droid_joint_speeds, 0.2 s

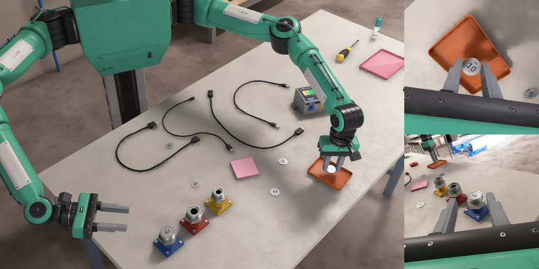R joints 99 34 -134 63 -142 -52 61, 796 -183 126, 33 93 -17, 94 -33 -1, 45. L joints 93 37 -111 41 107 -79 -18, 769 485 37, 0 -1 -100, -34 -94 1, 29. Torso joints 592. Base. Camera 1493 -222 1065, -68 25 -69, 35 94 0

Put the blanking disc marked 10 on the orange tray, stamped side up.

[0.00, 0.00, 0.00, -0.01, 0.00, 0.00, 0.00, 0.59, -0.08, -0.03, 0.02, -0.06, -0.01, 0.05, -0.03, 0.78, 0.000, 0.000, 0.000, 0.00]
